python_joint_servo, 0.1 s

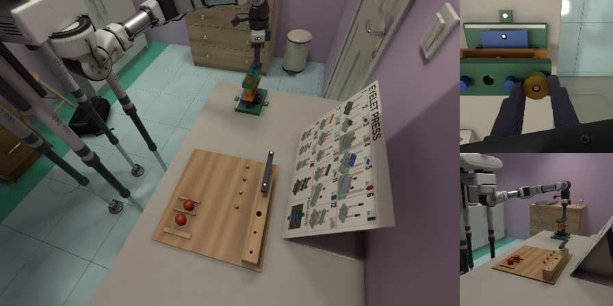R joints -74 96 81 84 85 99 160, 728 307 171, 1 0 -100, -18 98 0, 27. Torso joints 609. Base. Camera 851 -489 639, -19 56 -81, 97 26 -5
arm.servo_j([-1.298, 1.675, 1.417, 1.461, 1.488, 1.724, 2.787])
arm.gripper.move(0.027)
torso.move(0.609)
base.move(0.000, 0.000, 0.000)

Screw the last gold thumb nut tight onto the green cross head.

arm.servo_j([-1.296, 1.675, 1.418, 1.457, 1.488, 1.724, 2.791])
arm.gripper.move(0.042)
